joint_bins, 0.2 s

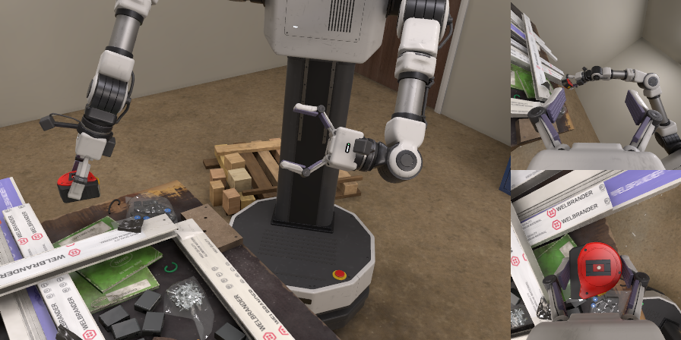R joints 112 17 71 132 28 -89, 690 -471 106, 23 -33 -92, -91 -41 -8, 76. L joints 101 -6 59 107 -92 -86, 699 -24 294, 10 -98 19, -61 9 79, 96. Torso joints 665. Camera 1584 47 762, -84 -12 -53, -17 98 5

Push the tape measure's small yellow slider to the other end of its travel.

111 128 116 129 122 127 177 128 128 128 128 128 128 255 128
